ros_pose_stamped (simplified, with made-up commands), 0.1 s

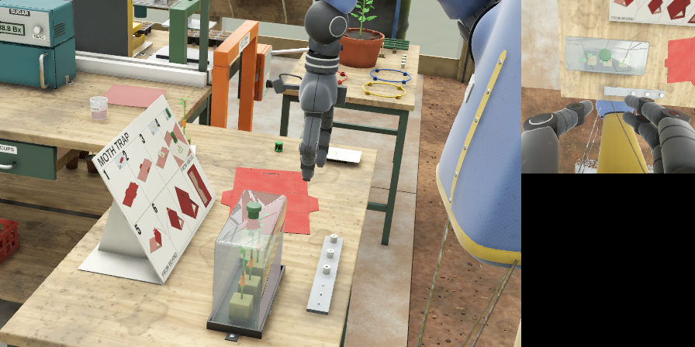R 443 25 316, 1 3 -100, -15 -99 -3, 50, tips 0 -37 177, 15 36 179, -15 36 178. Base. Camera 507 1308 879, 2 -91 -42, -100 -5 7
pose: {position: {x: 0.4425, y: 0.0245, z: 0.3162}, orientation: {x: -0.997, y: 0.076, z: -0.003, w: 0.017}}
gripper: {position: 0.0505}
thumb: {thumb_x: 0.0000, thumb_y: -0.0370, thumb_z: 0.1769}
index: {index_x: 0.0152, index_y: 0.0362, index_z: 0.1787}
middle: {middle_x: -0.0152, middle_y: 0.0356, middle_z: 0.1782}
base: {forward: 0.0000, left: 0.0000, turn_left: 0.000}

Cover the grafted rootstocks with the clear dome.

finished: true
